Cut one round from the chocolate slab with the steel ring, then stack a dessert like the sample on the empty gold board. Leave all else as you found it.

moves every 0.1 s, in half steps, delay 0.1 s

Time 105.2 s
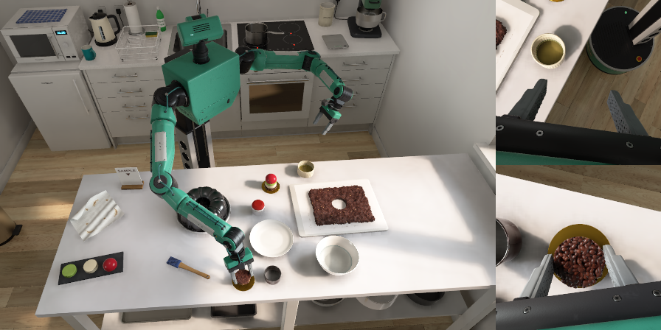C546 R482856419515594470410500456064e402785492 L581809603453587482464500593080e577768701

R497508501
R497502501
hold
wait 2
R497500501
R497502501
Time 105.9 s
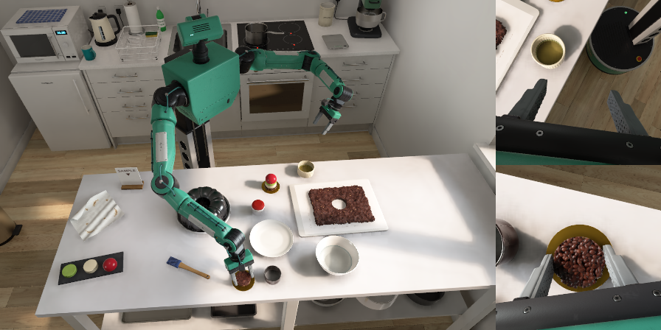C546 R483858419515594469410500456064e403787493 L581809603453587482464500593080e577768701

R499504502
R499504502
R497504501
R497502501
R497502503
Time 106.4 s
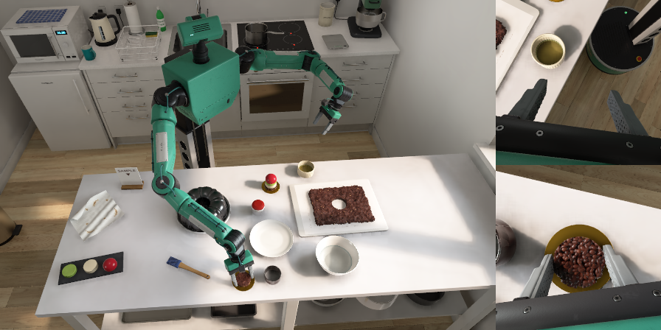C546 R483859419515594469410500456064e404787493 L581809603453587482464500593080e577768701

R498506504
R497498501
hold
hold
R499498502
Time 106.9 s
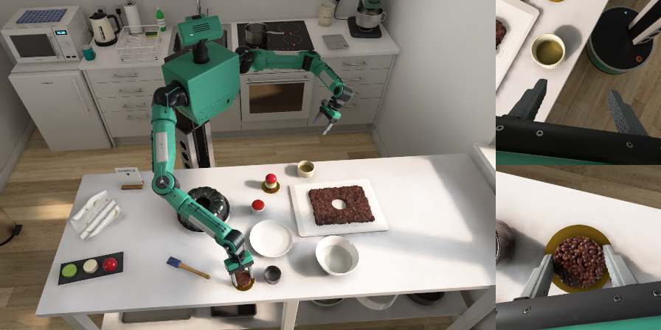C546 R482859419515594469410500456064e404787493 L581809603453586482464500593080e577768701

hold
hold
R499498502500500500518
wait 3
R497498503
hold
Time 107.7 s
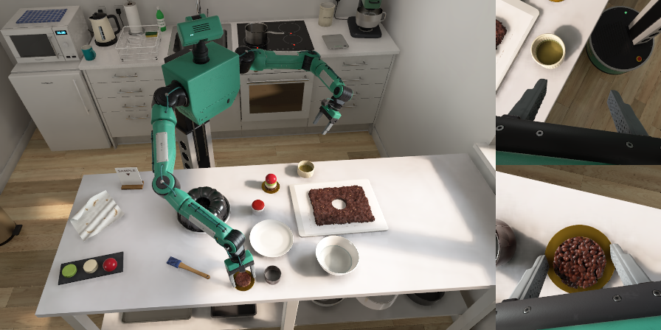C546 R483860419515594469410500456082e404787493 L581809603453587482464500593080e577768701

hold
hold
hold
R499484502
R497468501
R493440501
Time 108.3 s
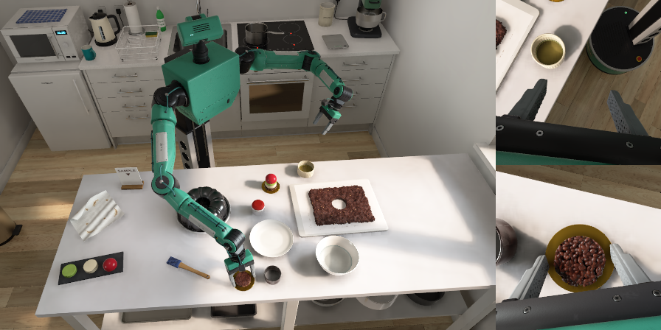C546 R483858419515594469410500456082e403787493 L581809603453587482464500593080e577768701

R483422504500502500500
R457422507500506500500
R426442509500512500500
R401470511501514498500
R390490511501516498500e406484505
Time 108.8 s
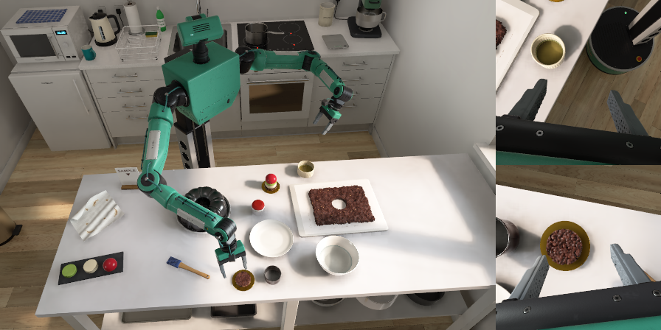C546 R472841420513594468408500461082e390781490 L581809603453586482464500593080e577768701

R385502513502518501500e408484510
R387504514502518501500e411480513
R387502514500518500500
R387502514500516500500
R387502514502516501500
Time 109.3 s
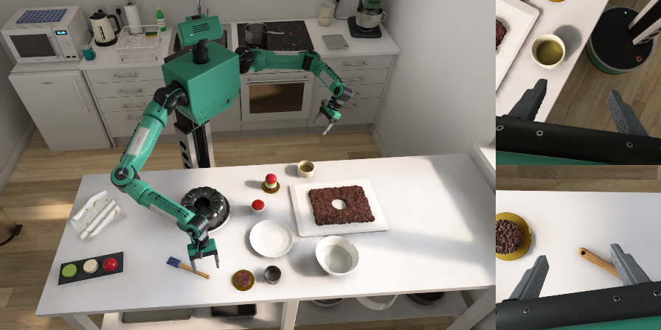C546 R442841423508594466403500477082e364776493 L581809603453586482464500593080e577768701

R387502514502518501500
R389500514501518498500
R389500514501516498500
R387500514500516500500
R386500515502516501500
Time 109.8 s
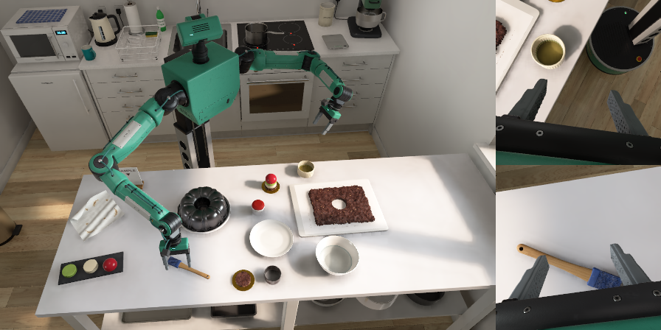C546 R413842427504594465400501492082e343766501 L581809603453587482464500593080e577768701

R388500516502518501500
R389500514500518500500
R389502514500518500500
R387500514500516500500
R386500515500516500500
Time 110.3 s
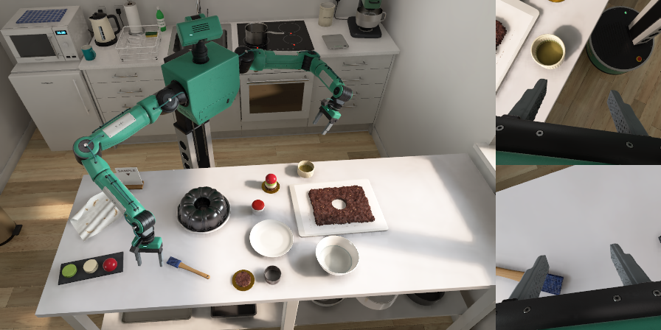C546 R383842430498594465400500508082e328751510 L581809603453587482464500593080e577768701

R389500514500516500500
R388500516502518501500
R388500516502518501500e480460526
R389500514500518500500e483466523
R389500514500516500500e487468520
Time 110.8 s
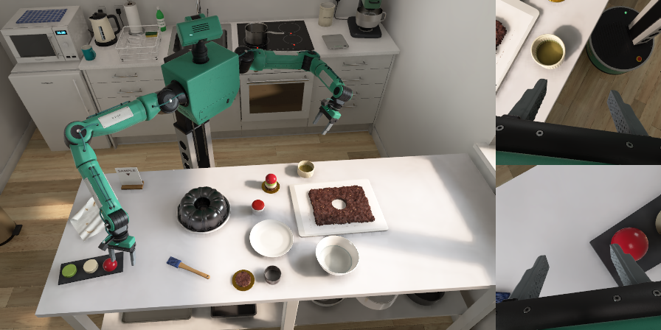C546 R354843434493594467403501523082e321737517 L581809603453587482464500593080e577768701

R388498516500516500500e487474519
R389498514500518500500e490476517
R396500513500516500500
R407500514500514500500
R432498511500510500500
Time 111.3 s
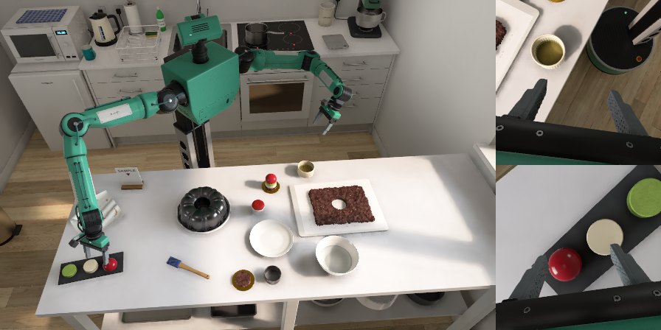C546 R325843437488594468407501537082e318730522 L581809603453587482464500593080e577768701

R457498507499508502500
R481498505
hold
hold
hold
hold
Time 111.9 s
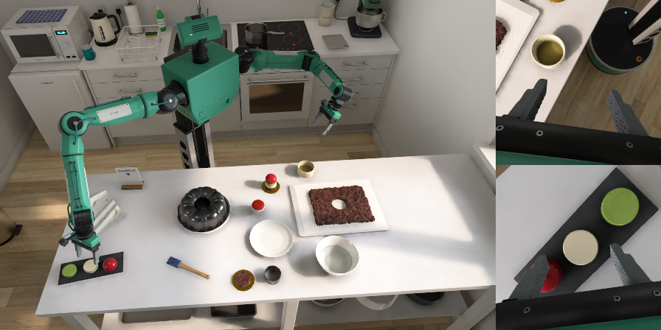C546 R317843438486594468409500541082e318728523 L581809603453587482464500593080e577768701

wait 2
R500496504
hold
R499496502
hold
R499498502500500500497
R498506499500500500496
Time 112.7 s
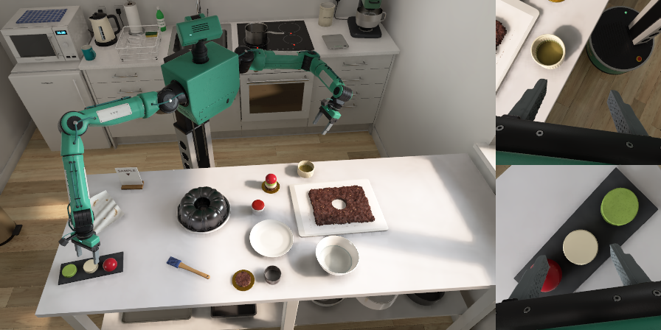C546 R317843438486594468409500541082e318728524 L581809603453587482464500593080e577768701

R495516496500500500497
R493532490
R492542488501498498500
R493544490
R495538496500500500500
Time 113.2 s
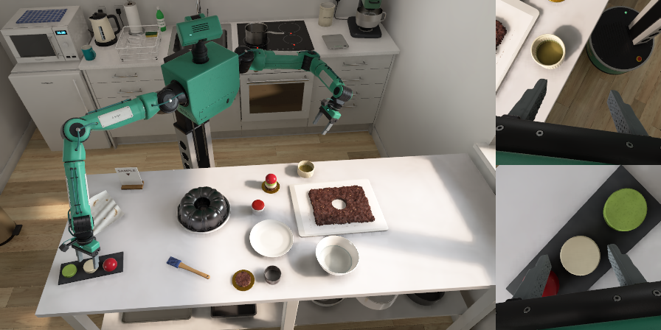C546 R316851436487594469409501540075e319734520 L581809603453587482464500593080e577768701

R498530499
R499520502
hold
R498500504
hold
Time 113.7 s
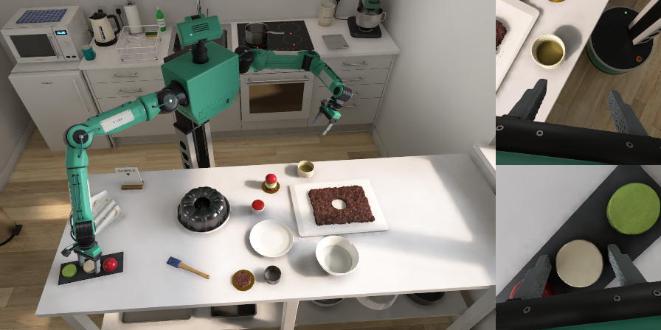C546 R315857435487594469409501541075e321739517 L581809603453587482464500593080e577768701

R499498502500500500497
R501498503500500500496
R501498503500500500497
R499496502
R499496502500500500497
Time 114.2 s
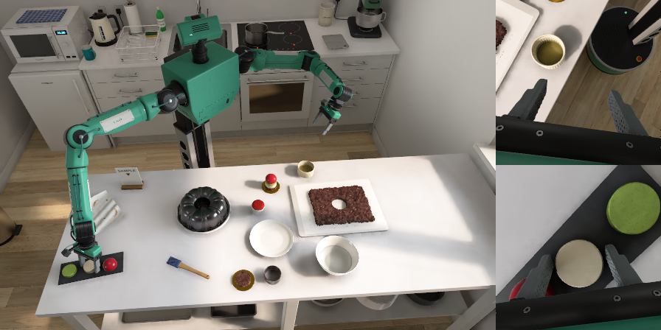C546 R315857435487594469409500541069e321739517 L581809603453587482464500593080e577768701

hold
R501496503500500500497
hold
R499498502500500500497
hold
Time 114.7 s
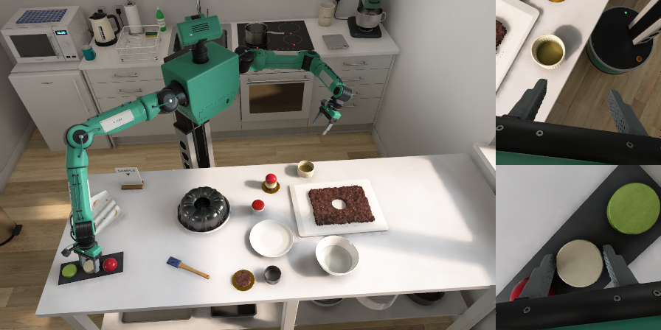C546 R315857435487594469409500541060e321739517 L581809603453587482464500593080e577768701

R499498502499500502497
hold
R500496504500500500497
hold
hold
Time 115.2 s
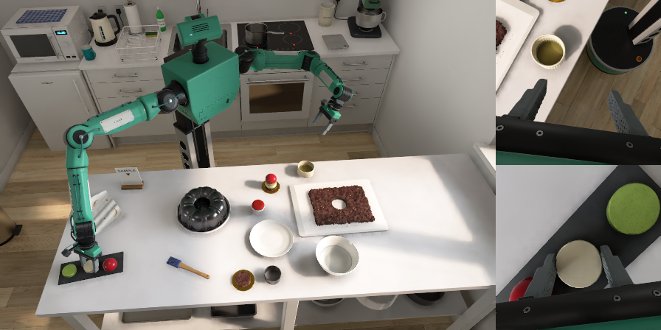C546 R315857435486594469409500541056e321739517 L581809603453587482464500593080e577768701

hold
R499484502498500499497
R500468500498500499496
R502440501500500500508
R512422503
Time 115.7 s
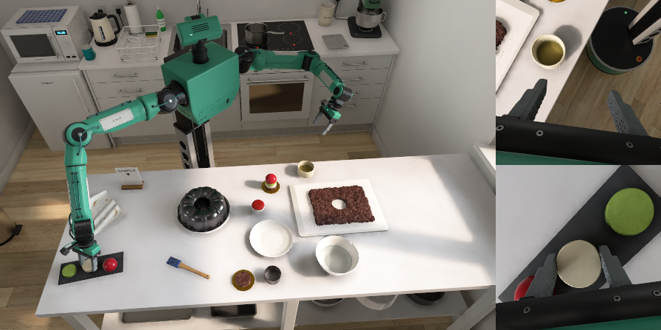C546 R315853435486594469409500541054e320737518 L581809603453587482464500593080e577768701

R537422501500494500500
R569440498500488500500
R594468495500484500500
R607490495500484500500
R612502495500484500500
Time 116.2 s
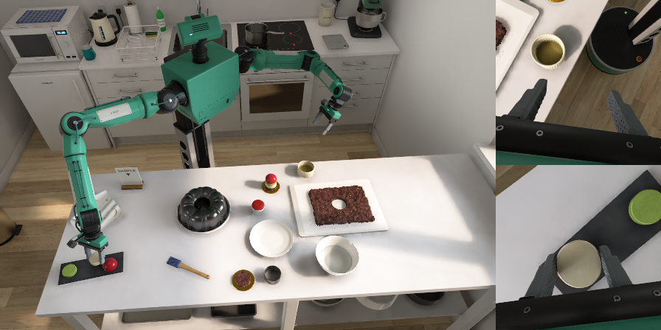C546 R331839434489594468405500532054e318729522 L581809603453587482464500593080e577768701

R611502496501484498500
R611500496499482497500
R611498496498482499500
R612500495498482499500
R612500495500484500500
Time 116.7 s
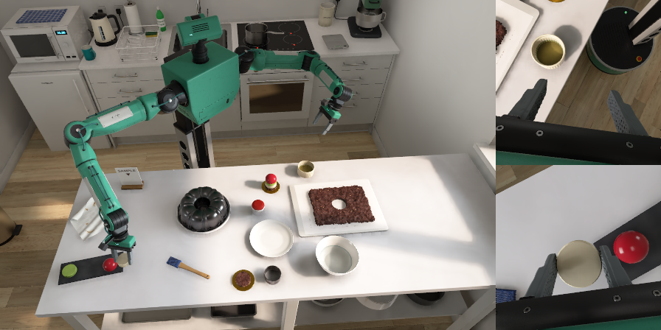C546 R364840432495594467401500516054e322740516 L581809603453587482464500593080e577768701

R612500495500484500500
R611500496498482499500
R611500496498482499500
R611498496498482499500
R611500496500482500500
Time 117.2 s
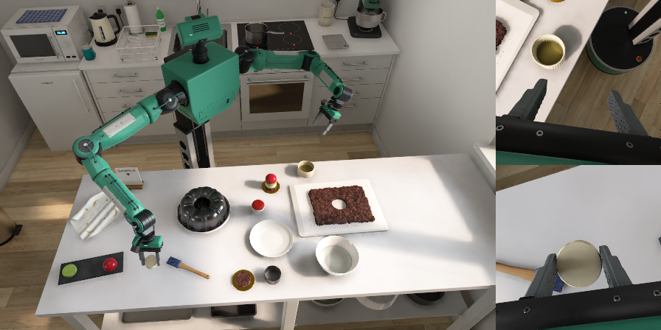C546 R390840430500594466400500502054e328751510 L581809603453587482464500593080e577768701

R612500495500484500500
R612500495498484499500e564558465
R611500496498484499500e567550466
R611498496498482499500e574548467
R611498496500482500500e579548469
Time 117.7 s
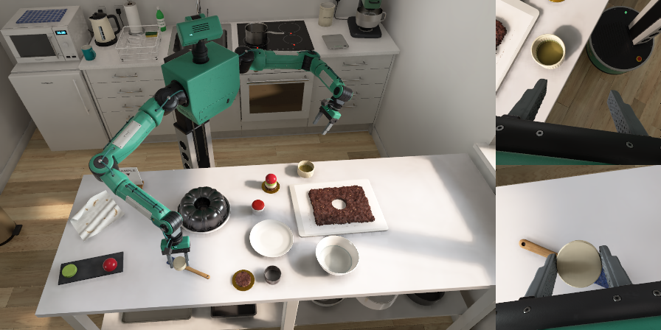C546 R423841427505594466401500485054e347769499 L581809603453587482464500593080e577768701

R611500496500482500500e583544471
R611500496498484499500
R611500496498484499500
R609498496498484499500
R609498496498482499500
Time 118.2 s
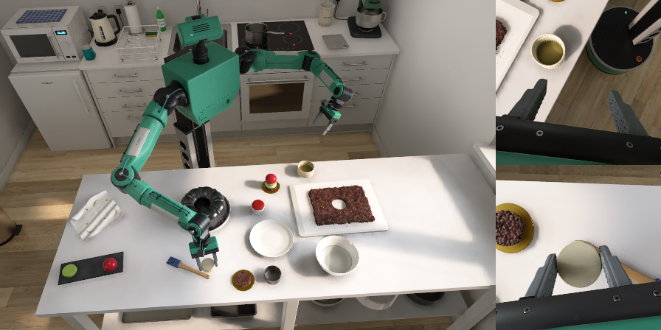C546 R453842425511594468405500470054e369779493 L581809603453587482464500593080e577768701

R608500497498482499500
R602500497500484500500
R591498496500486500500
R566498499498490499500
R539498500498494499500
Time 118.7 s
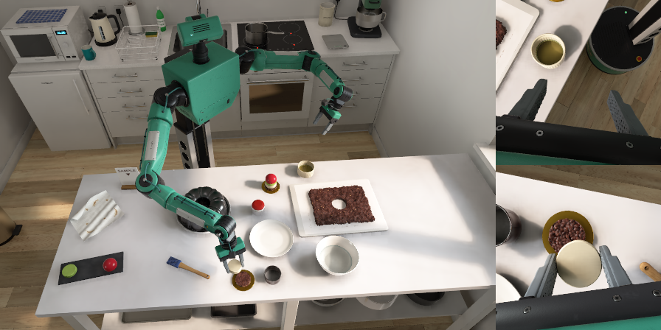C546 R476843424514594470409500458054e388783491 L581809603453587482464500593080e577768701

R515496500
hold
hold
hold
hold
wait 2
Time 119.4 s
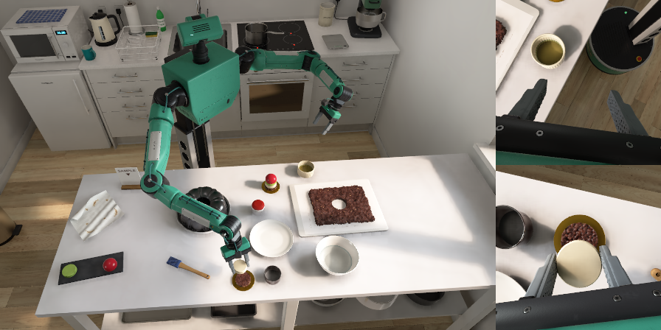C546 R480843424515594469410500456054e393783491 L581809603453587482464500593080e577768701

R497498501
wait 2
R497498501
hold
R499504497
R504514491
R511526485
R513536480e544506504
R512538483
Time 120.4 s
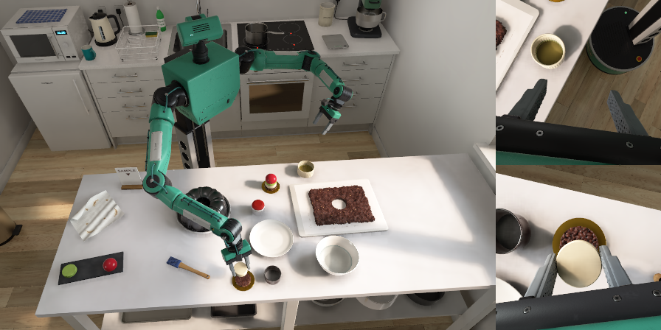C546 R481846422515594470410500456054e397784491 L581809603453587482464500593080e577768701

R505532489
R499522497
R497508501
hold
hold
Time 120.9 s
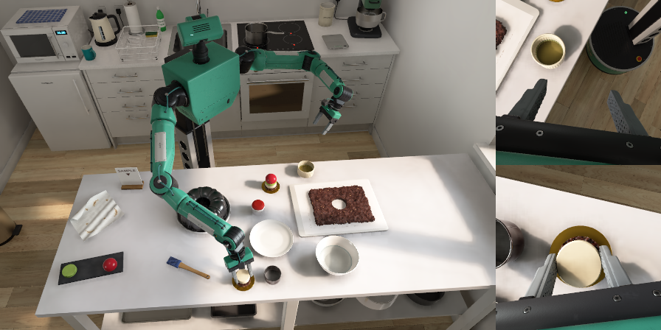C546 R483854419515594469410500456054e402786492 L581809603453587482464500593080e577768701

hold
R499498502
R499500502
R497502501
R497504501
R497504501
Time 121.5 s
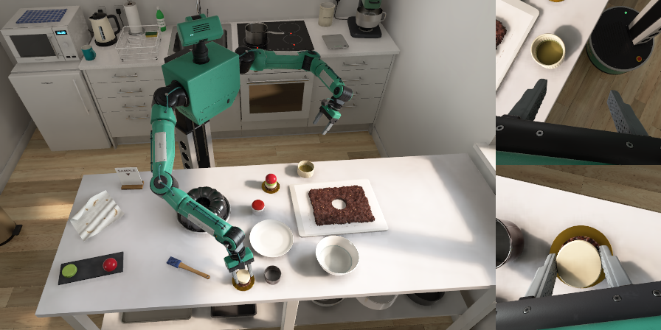C546 R483855419515594469410500456054e402786492 L581809603453587482464500593080e577768701

R498504504
R497504503
R497504501
R497498501
hold
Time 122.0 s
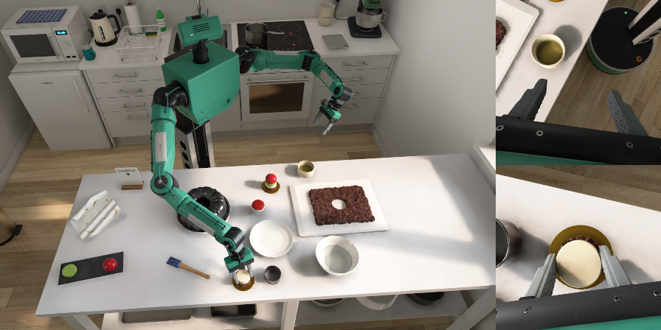C546 R483856419515594469410500456055e402787493 L581809604453587482464500593080e577768701

hold
hold
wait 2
R497498501500500500523
hold
hold
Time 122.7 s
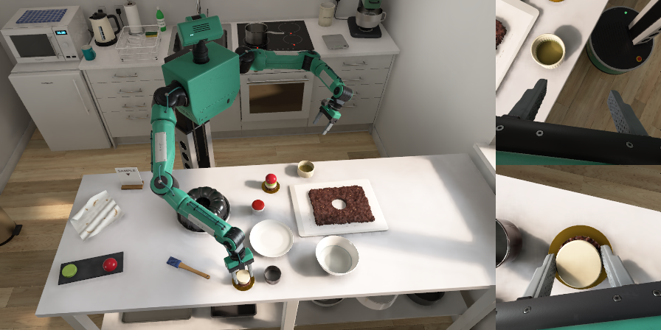C546 R483856419515594470410500456069e402787493 L581809603453587482464500593080e577768701

hold
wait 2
R499484502
R497468501
R493442501
R481426503
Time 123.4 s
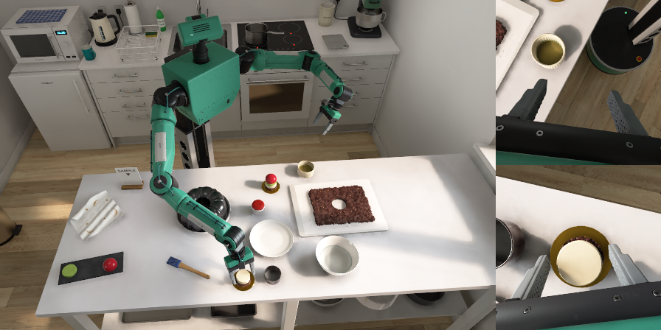C546 R483853419515594469410500456077e402786492 L581809603453586482464500593080e577768701

R452428505500506500500
R422448507501512498500
R401474507501514498500
R392494507502516501500
R387504509502516501500e414484508
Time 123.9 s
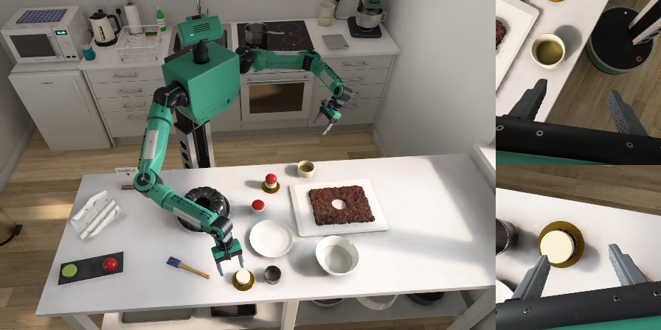C546 R468838420514594468407501462077e384781490 L581809603453586482464500593080e577768701

R389504510502516501500e411478513
R388502507500516500500
R389502510500516500500
R387502509502516501500
R387500509502516501500
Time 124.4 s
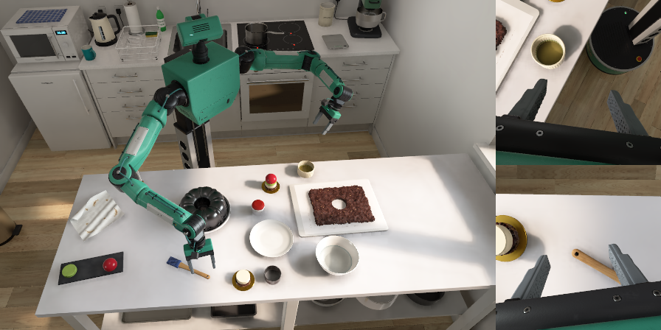C546 R439839422508594467403500477077e360775495 L581809603453586482464500593080e577768701

R388500507500518500500
R391502509500518500500
R389502510502516501500
R389502510500516500500
R389500510501516498500
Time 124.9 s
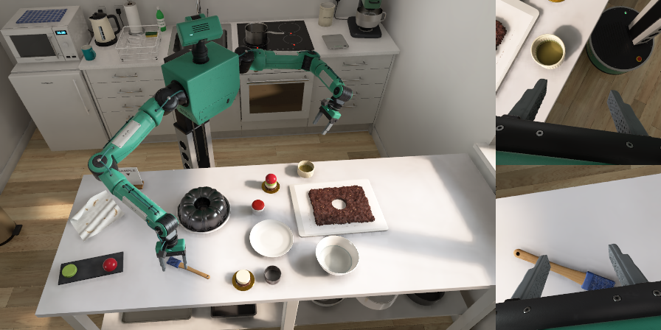C546 R410840424503594466400500492077e340765502 L581809603453587482464500593080e577768701

R389500510500516500500
R389500510502516501500
R390502511502516501500
R389500510500516500500
R387500509500516500500
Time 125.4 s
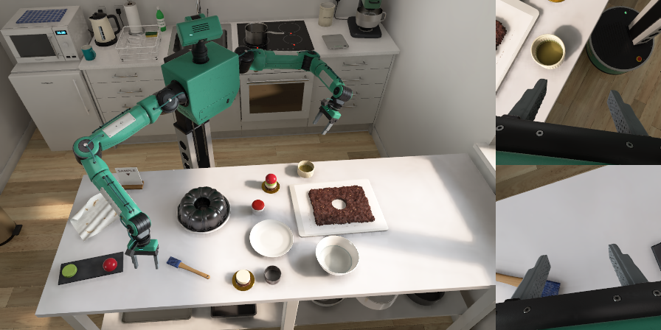C546 R381840426498594466400501507077e328750510 L581809603453587482464500593080e577768701

R389500510500516500500
R389502510500516500500
R389500510500518500500e485468520
R389500510500518500500e485476520
R389500510500516500500
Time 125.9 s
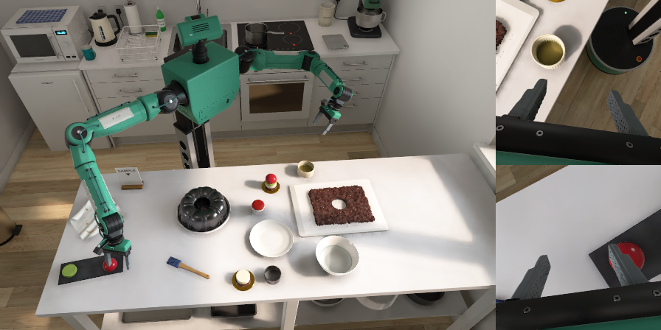C546 R351841428493594467402501522077e322737517 L581809603453587482464500593080e577768701

R389500510500516500500
R390500513502516501500
R390500511499516502500
R390500511499516502500
R390500511500516500500
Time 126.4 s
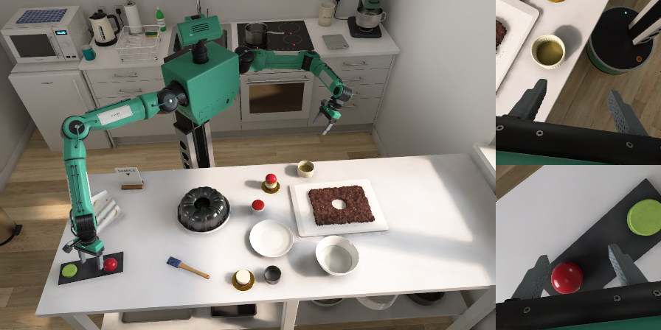C546 R322841431489594468407501536077e319732521 L581809603453587482464500593080e577768701

R396498509500516500500
R409498508500514500500
R433500508500510500500
R458498506499506502500
R481498505
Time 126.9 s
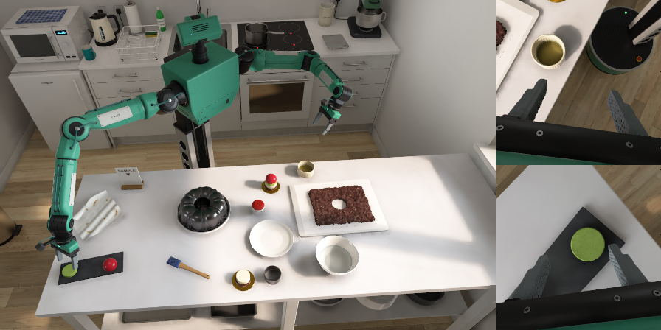C546 R297842433485594470412501547077e318733522 L581809603453587482464500593080e577768701

hold
hold
hold
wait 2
R503496503
hold
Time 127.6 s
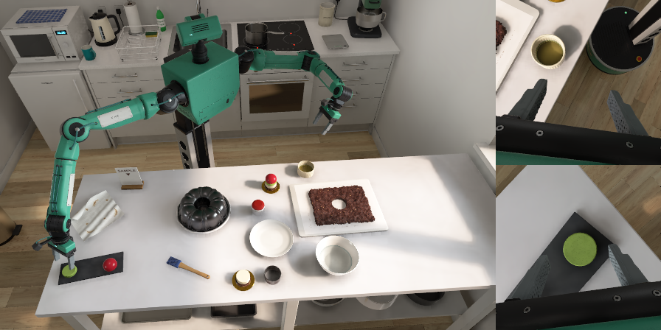C546 R294842433484594470412500548077e318734522 L581809603453587482464500593080e577768701

hold
hold
R497508501500500500497
R496520498
R497538492
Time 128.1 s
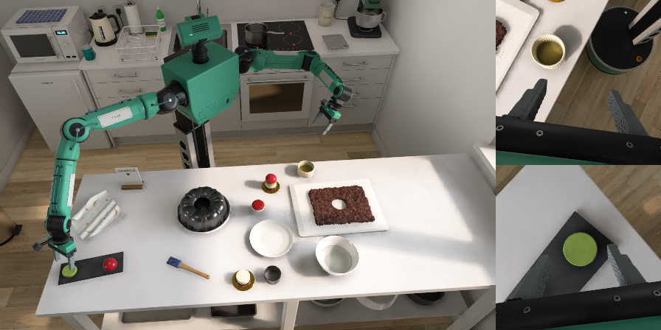C546 R294843433484594470412500548074e318734521 L581809603453587482464500593080e577768701

R493550490
R497552492
R497542497
R499530502
R498522504
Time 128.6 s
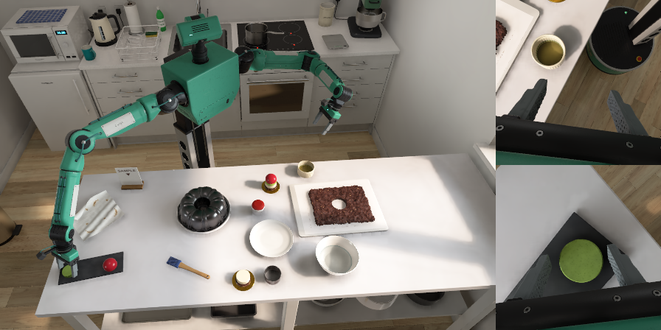C546 R293856430484594470412500548074e322744516 L581809603453587482464500593080e577768701

R498512504
hold
R501504503500500500497
hold
R502502501501500498497
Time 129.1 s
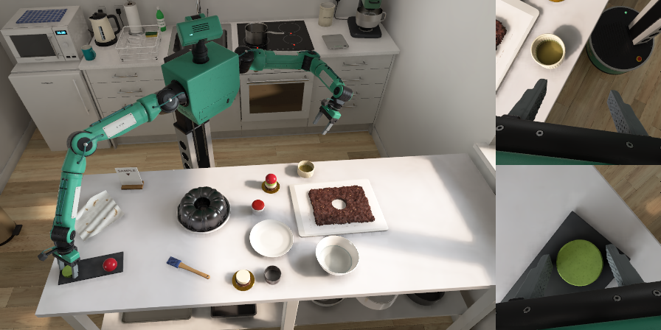C546 R293857431483594470412500548071e323746515 L581809603453587482464500593080e577768701

hold
R502502501499500497497
hold
R501502503500500500497
R501502503500500500500
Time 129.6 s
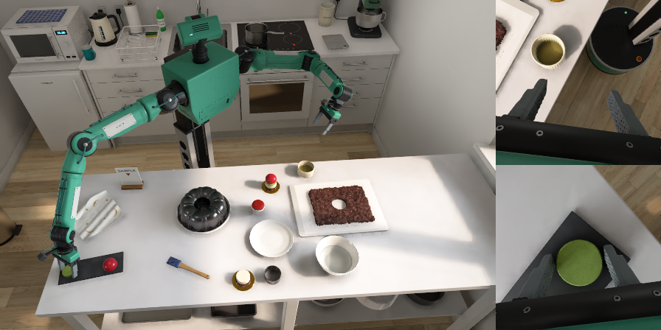C546 R293857431483594470412500548063e323746515 L581809603453587482464500593080e577768701

R502502501499500497497
hold
R502502501500500500497
R502502501500500500500
R502502501499500497497
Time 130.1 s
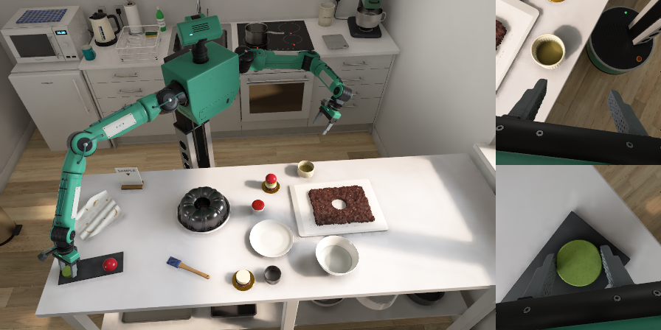C546 R293857431483594470413500549057e323746515 L581809603453587482464500593080e577768701

hold
hold
R502502501500500500500
hold
hold
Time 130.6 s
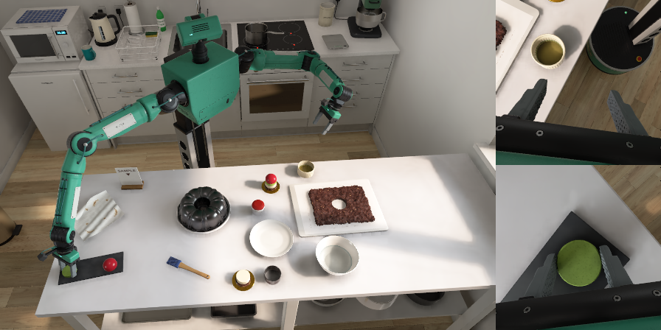C546 R293857431483594471413500549055e323746515 L581809603453587482464500593080e577768701

R502490501
R504474502
R502442501
R507418503
R533418504498494499500
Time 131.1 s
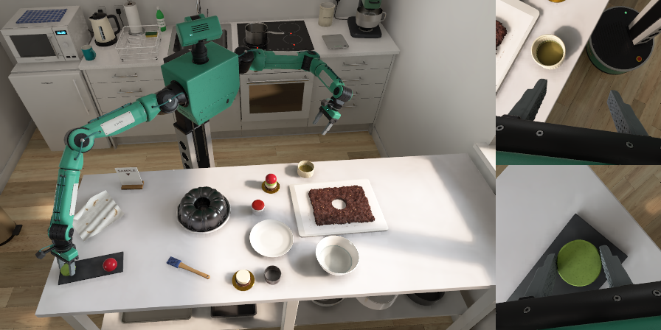C546 R294850430484594470413500548055e321742517 L581809603453587482464500593080e577768701

R565436500500490500500
R592464499501486498500
R604486498500484500500
R610498498500484500500
R610498498500484500500
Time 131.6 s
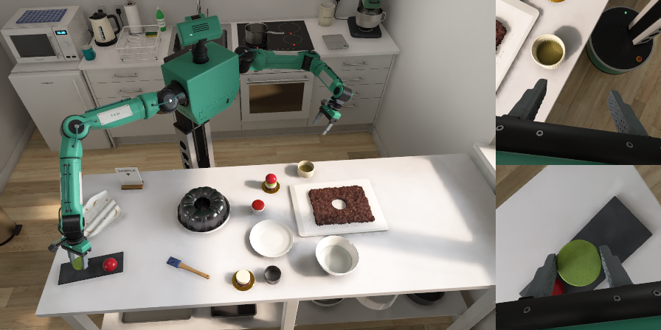C546 R315839430487594469408500539055e319732521 L581809603453587482464500593080e577768701

R612496499499482497500
R611496501499482497500
R611496501500484500500
R610498498500484500500
R610498498500484500500
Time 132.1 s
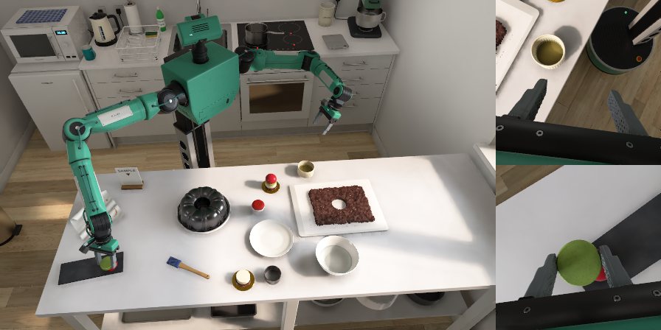C546 R344839429492594467403500524055e320734519 L581809603453587482464500593080e577768701

R610496498500484500500
R612496499499484497500
R611496501499482497500
R609496500500482500500
R610496498500484500500
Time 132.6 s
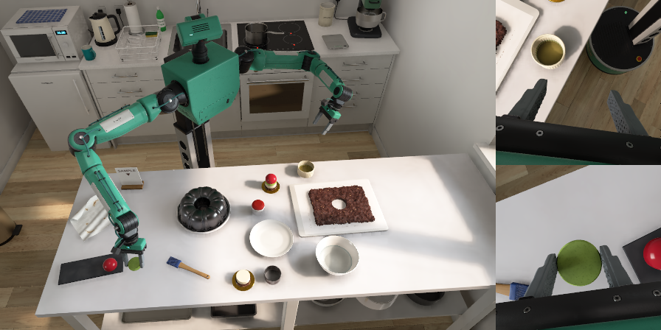C546 R373839427497594466400501509055e324744513 L581809603453587482464500593080e577768701

R610496498498484499500
R610496498498484499500
R609496500498484499500
R612496499500484500500e557554466
R609498500500484500500
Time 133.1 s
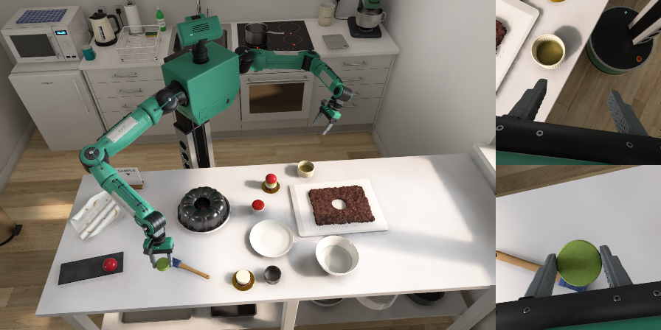C546 R403839426503594466400501495055e334759506 L581809603453587482464500593080e577768701

R610496498498482499500
R609496500498482499500
R609496500500484500500
R611496501500484500500
R612496499498484499500
